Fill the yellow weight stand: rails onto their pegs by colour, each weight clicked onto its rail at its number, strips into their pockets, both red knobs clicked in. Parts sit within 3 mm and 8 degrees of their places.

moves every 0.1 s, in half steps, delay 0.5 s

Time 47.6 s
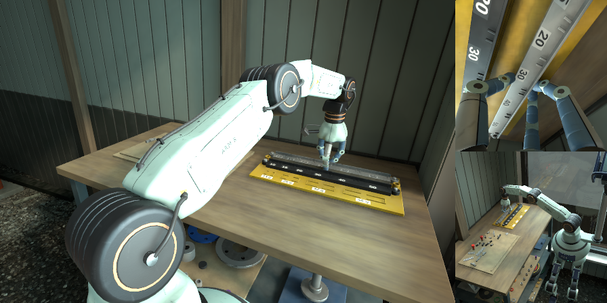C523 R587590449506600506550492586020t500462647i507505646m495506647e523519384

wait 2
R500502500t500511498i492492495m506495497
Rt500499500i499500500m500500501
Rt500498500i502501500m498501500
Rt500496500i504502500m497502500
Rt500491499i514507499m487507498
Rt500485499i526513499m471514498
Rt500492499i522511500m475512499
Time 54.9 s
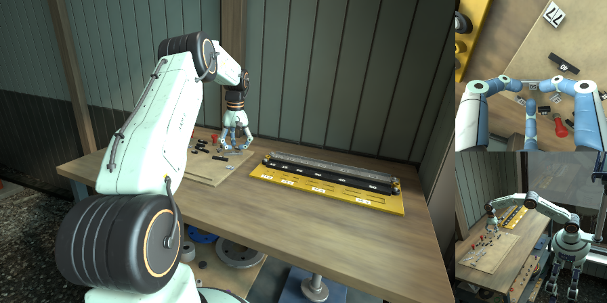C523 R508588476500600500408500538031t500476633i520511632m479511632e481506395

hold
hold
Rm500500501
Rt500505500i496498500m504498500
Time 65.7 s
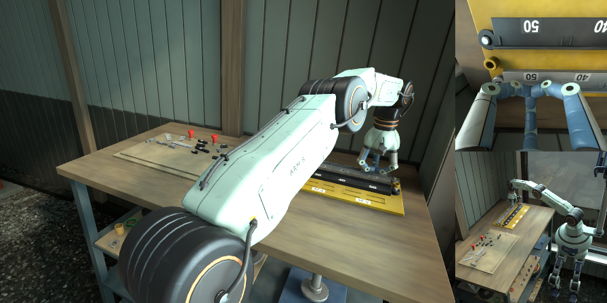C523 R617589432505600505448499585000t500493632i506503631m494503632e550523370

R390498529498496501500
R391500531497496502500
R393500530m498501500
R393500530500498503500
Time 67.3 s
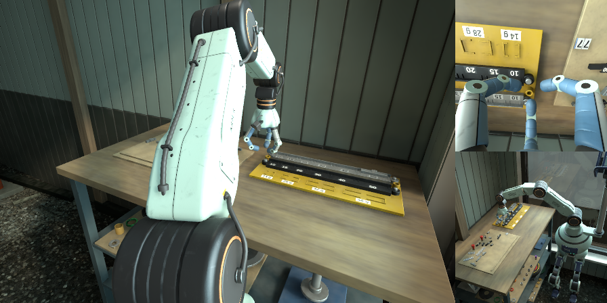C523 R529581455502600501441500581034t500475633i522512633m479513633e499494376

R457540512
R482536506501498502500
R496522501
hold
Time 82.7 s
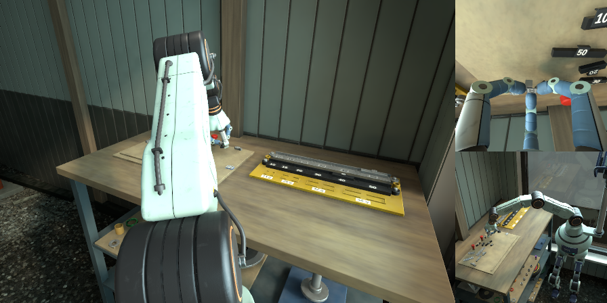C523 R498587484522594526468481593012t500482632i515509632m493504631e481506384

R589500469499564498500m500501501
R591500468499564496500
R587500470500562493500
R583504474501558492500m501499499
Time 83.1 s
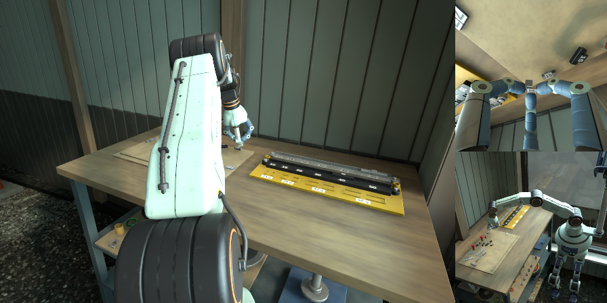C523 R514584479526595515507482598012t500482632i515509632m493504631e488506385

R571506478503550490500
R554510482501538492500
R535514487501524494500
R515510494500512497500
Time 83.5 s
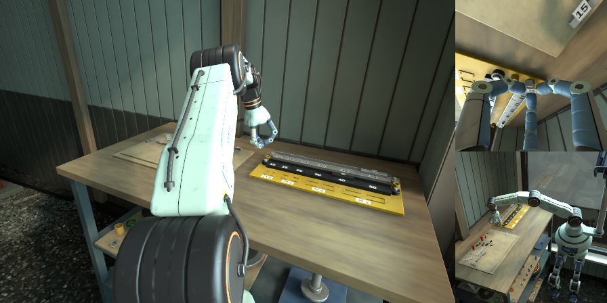C523 R537584471531595498558483580013t500482632i515509632m493504632e498511388

R504504499
hold
hold
hold
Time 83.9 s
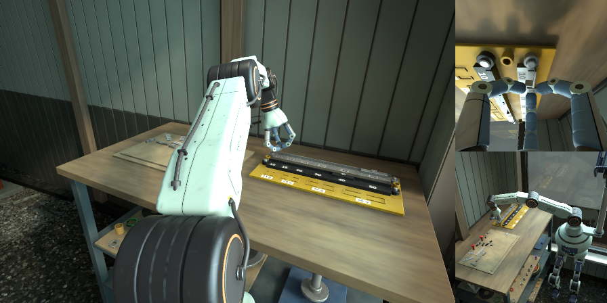C523 R551585466534593489580478555012t500482632i515509632m493504632e506519390

R498502501494500492500
R498504501489500486500
R498506504488498484500
R498506501489498486500
R500504500494500489500
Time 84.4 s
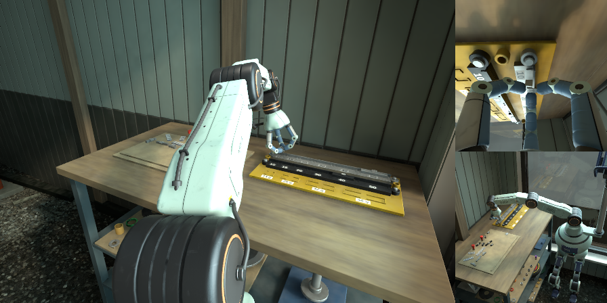C523 R553586466534593488582477553012t500482632i515509632m493504632e507520391

hold
Rt500502499i499497499
hold
hold
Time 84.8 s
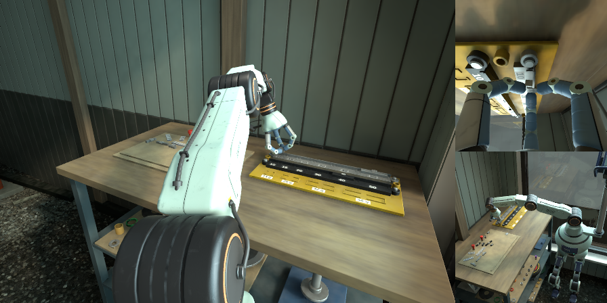C523 R553587466540590483580474554012t500482632i515509632m493504632e506526393

hold
hold
R500506500498500501500
R500512500497500502500
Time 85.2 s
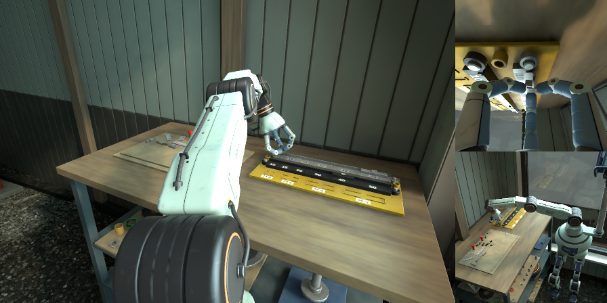C523 R553587466546587480578471555012t500482632i515509632m493504632e505528394

R500516500
R500514500
R499508498
hold
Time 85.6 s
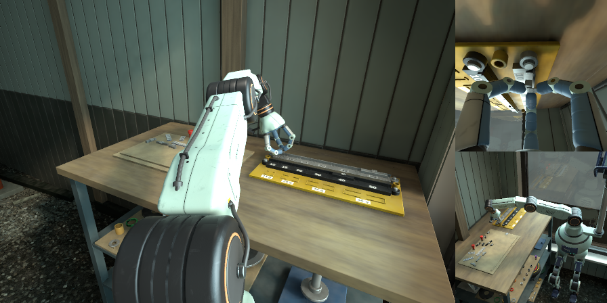C523 R553587466546587480578471555012t500482632i515509632m494504631e505528394

hold
hold
hold
Rt500501500i499499500
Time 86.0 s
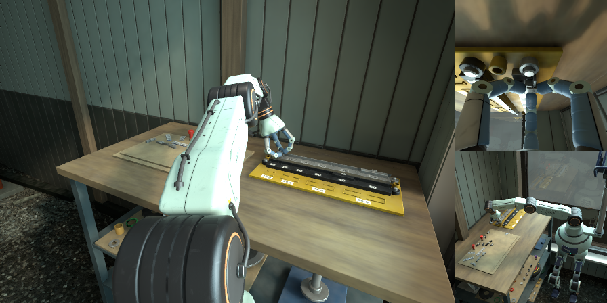C523 R553590466545587479578473556012t500483632i515509632m494504631e505530395

Rt500499500i499500500
Rt500498500i502501500m498501500
Rt500495500i504502500m496502500
Rt500495500i505502500m495503500
hold
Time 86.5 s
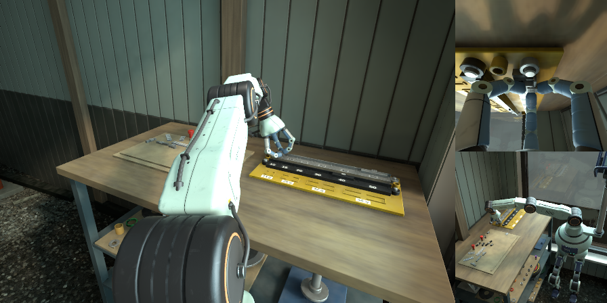C523 R553590466545587479578473556012t500483632i515509632m494504631e505530395

Rt500496501i500499500
hold
R501492502501500502500
R501478502502500503500
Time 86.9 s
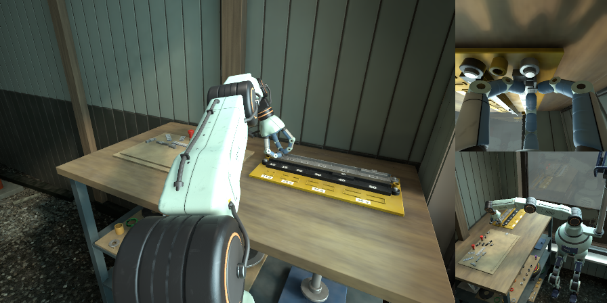C523 R553591466545587479579473556017t500480631i518510632m492505631e505530395

R500474500506500511500t500501501i499500500m494503501
R497486500511500522500t500502500i500501500m493504501
R497496502515500531500t500507500i496498500m503498501
R498498504519500536500t500506500m503498501
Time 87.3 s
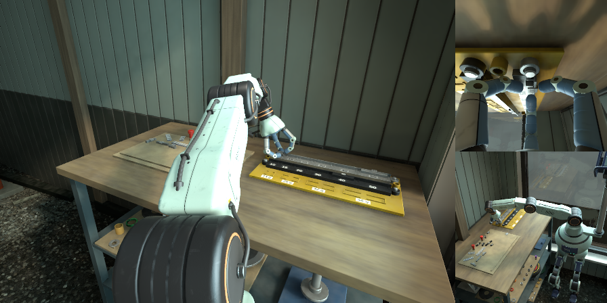C523 R553590466545587479579473556022t500477631i519510632m489507631e505530395

R495498504520502537500t500505500i496498500
R496498501519502536500t500504500i496498500m504498500
R498498501513500528500t500504500i496498500m504498500
R500500503510500520500t500504500i496498500m504498500
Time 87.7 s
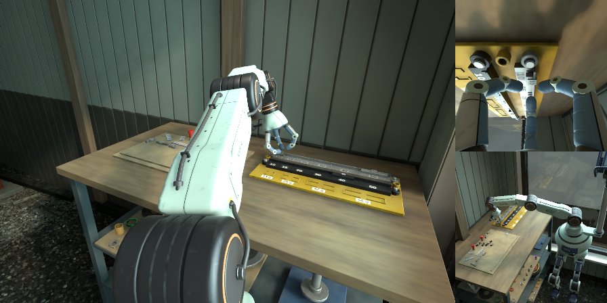C523 R552587466534593485581479554025t500477632i518510632m484509632e507525393

R498506501507500512500t500504500i496498500m504497500
R500512500t500504500i496498500m504497500
R500516500501500502500t500504500i496498500m504497500
R498516501t500504500i496497500m503498500
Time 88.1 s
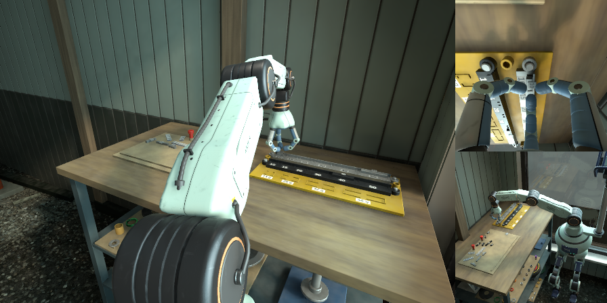C523 R550587467509600497585494552013t500484632i514508632m489506633e513518388

R500516500t500505500i496497500
R499522498t500505500i495497500
R499530498498500501500t500505500i499500500m502499500
R500536500t500502498i496498497m504497497
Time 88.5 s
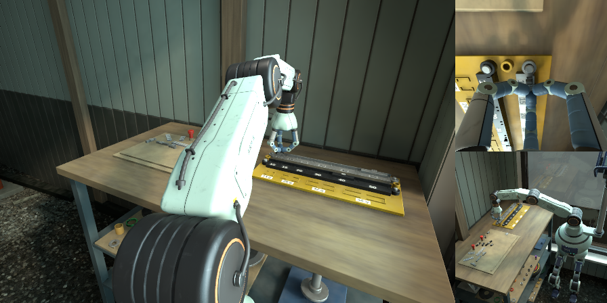C523 R550588467501600501585499552003t500489632i509505633m494503633e516517387

R500540500t500504497i493495495m507495495
R500542500t500506496i490493493m510493493
R500542500
hold
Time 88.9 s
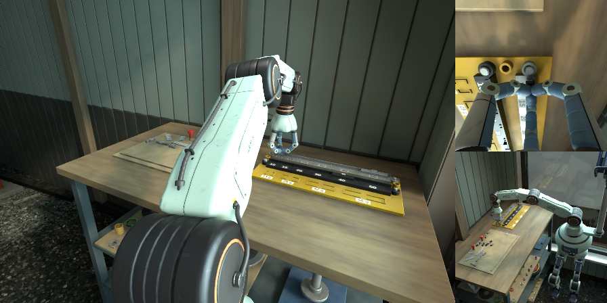C523 R550589467501600502585498552000t500492633i507505633m494504633e516517387

Ri491494495
hold
hold
R500520500
R497498502497498502500
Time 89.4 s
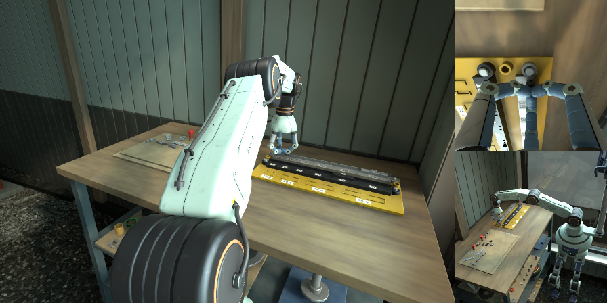C523 R550590467501600503585498552000t500492630i507505631m495504630e516517387

R475478516502482506500
R447464529507466510500
R424470541514452512500t500501498i496497496m504498496
R409488552519440516500t500493500i505503499m494503499
R402498555522436516500t500487500i511506500m487507500
R405502553525438514500t500488501i511507501m487508501
R410506549526442511500
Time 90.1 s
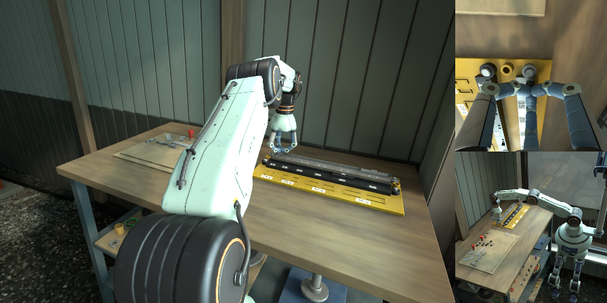C523 R549589468499600502584500554000t500492632i507504632m495503632e515518387

R421512544524448509500
R447522532518466507500
R467526519512480503500
R486516508
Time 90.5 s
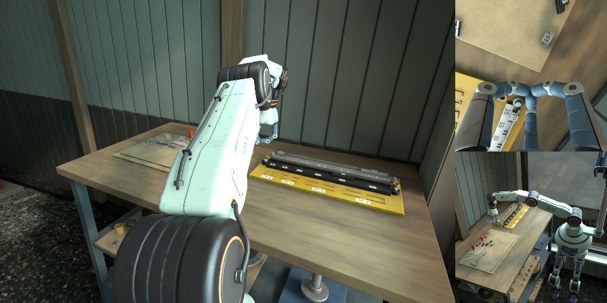C523 R528584479485598511552498586008t500486632i510506631m491505631e510520390

R497504502501498502500
hold
hold
hold
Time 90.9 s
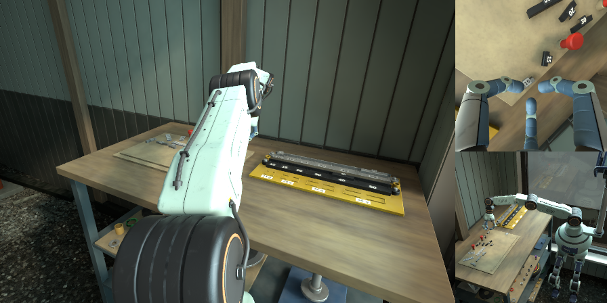C523 R511587489472594519517485597026t500479633i518511633m482511632e506524392

hold
hold
hold
R503502500
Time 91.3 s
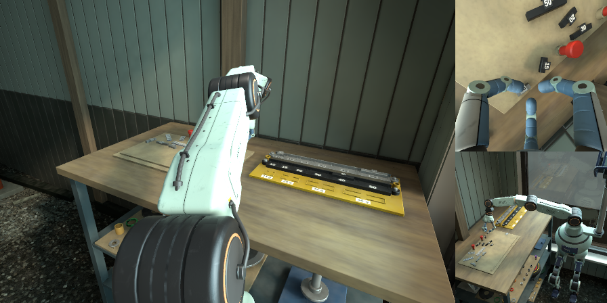C523 R509589490471593520514483598027t500479633i518511633m481511632e506525393

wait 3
R499516498502502499500
R499530498503504498500
R499528498
R500522500
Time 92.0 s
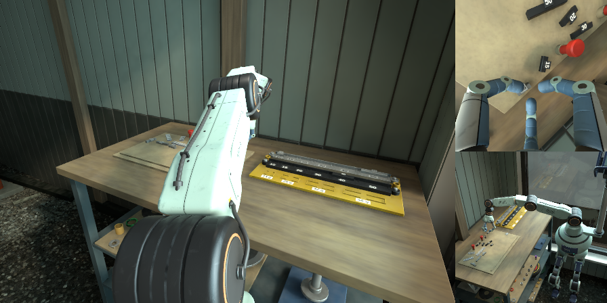C523 R509589490471593520514483598027t500479633i518511633m481511632e506526393

hold
R500504500
hold
Rt500499501
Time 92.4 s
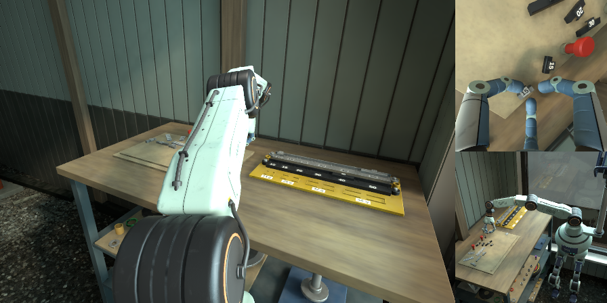C523 R509592490472593522515482597027t500479633i518511633m481511632e505524392

Rm500499501
hold
Rt500504501i496497500m504497501
Rm504497500
Rt500504500i496497500m504497500
R498502501t500504500i495497500m505497500
Rt500499500i495498500m500499500
Ri495498500
Ri495497500m499500499
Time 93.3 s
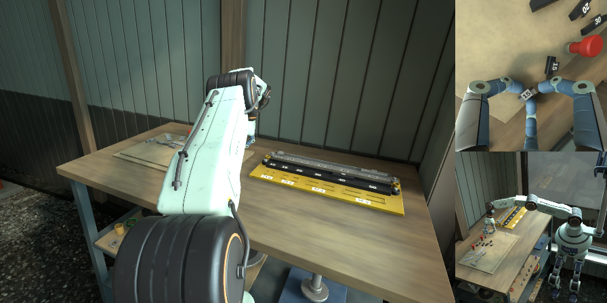C523 R509595490472593522515481597025t500479632i518510633m482511633e505524393

Rt500501499i499499499m502498498
R500500500t500503499i498499498m505498498
R502484499
R502464499498504501500m504498498
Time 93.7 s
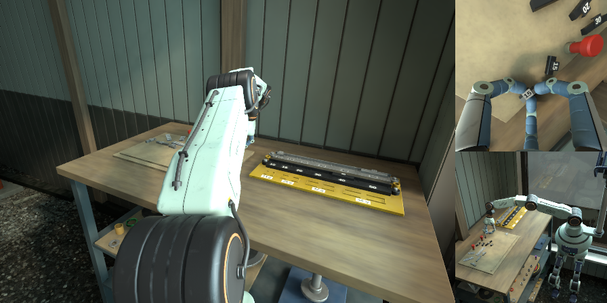C523 R509595490472593522515481597016t500483633i512507633m485509634e505524393

R511450494493518500500
R522452486486536501500m503497498
R531470482480550500500
R537488480477558499500
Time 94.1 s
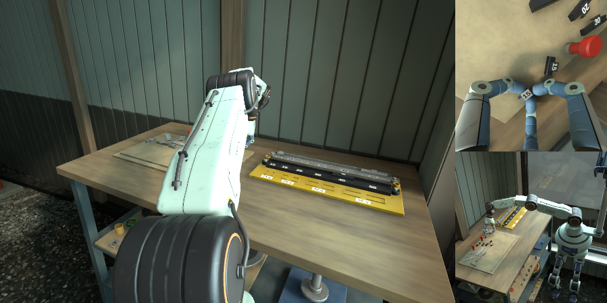C523 R509595490472593522515481597016t500482632i510506633m485509633e505524393

R539498479477562499500
R537500480479564495500
R537500480481564494500
R536500478484564495500
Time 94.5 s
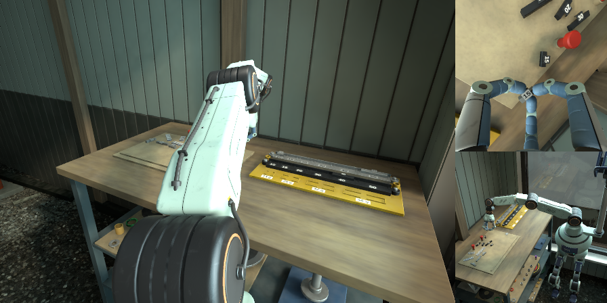C523 R512586488475594521529487595015t500482632i510506632m486509633e505521391

R539500479484566495500
R539498479485566494500
R539500479487566490500
R538500477489566488500
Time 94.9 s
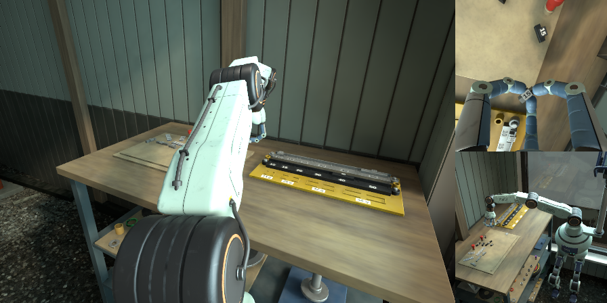C523 R520584483484598514569500572015t500482632i510506632m486509633e507520391

R538500477492566489500
R537500480493566488500
R537500480493566488500
R537502480495566486500
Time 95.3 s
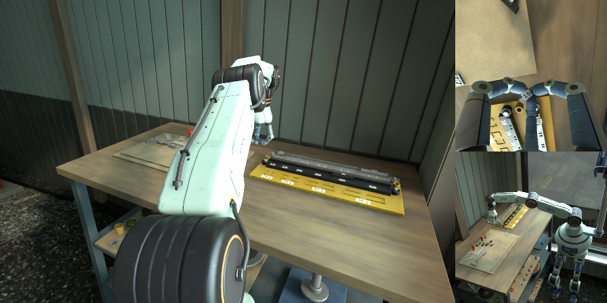C523 R528584479493599509593504536015t500482632i510506632m486509633e508520391

R539500479498566484500
R538500477500564483500
R538500477501564482500
R539500479503566480500
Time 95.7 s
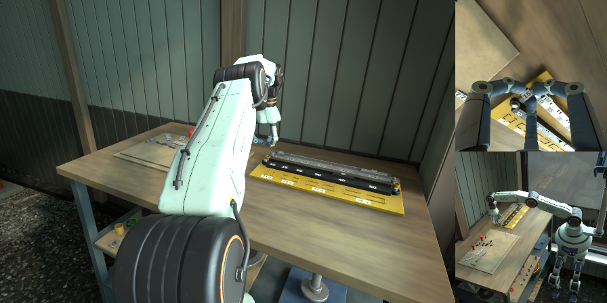C523 R538584474505600501598495480015t500482632i510506632m486509633e509520390

R537500480503564480500
R536502478505562479500
R533502481507556480500
R530504483509550481500
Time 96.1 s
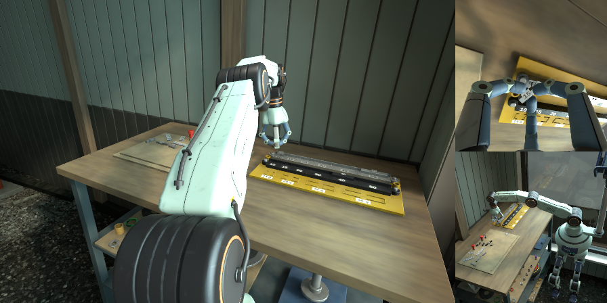C523 R547584469515599495575485436015t500482632i510506632m486509633e511520390

R523510488506538485500
R514514492503524490500
R508510497501512494500
R502504499
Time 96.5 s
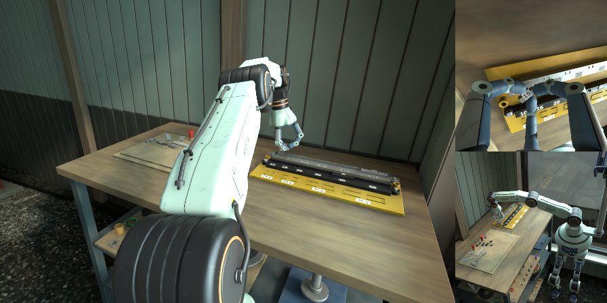C523 R555584465524596488538480410015t500482632i510506632m486509633e512521390

hold
R500500500500500500500
hold
hold
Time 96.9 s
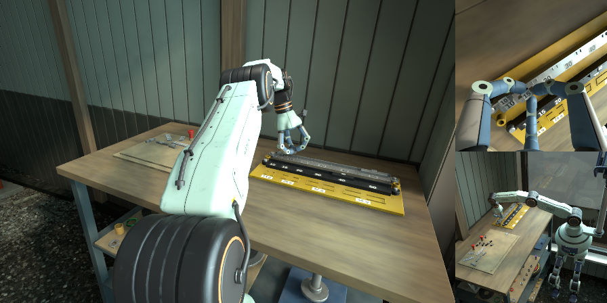C523 R561586461531594484502483402015t500482632i510506632m486509633e512521390

hold
R498508501499502498500
R498516501499506496500
R500520503
R498516501
